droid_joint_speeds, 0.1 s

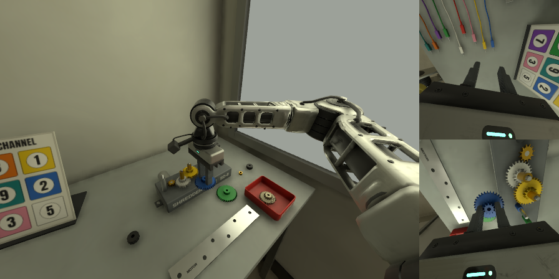R joints 100 45 -94 106 -82 91 -40, 428 -174 102, 0 0 -100, 98 20 0, 26. L joints 141 71 -126 106 -72 98 110, 382 366 182, 0 1 -100, 98 -21 0, 40. Torso joints 313. Base. Camera 122 -40 414, 79 -39 -47, -44 -90 0

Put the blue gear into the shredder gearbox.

[0.08, -0.29, 0.06, -0.89, 0.09, 0.23, -0.57, 1.00, -0.01, -0.01, 0.00, -0.01, 0.00, -0.01, 0.00, 0.63, 0.001, 0.000, 0.000, 0.00]
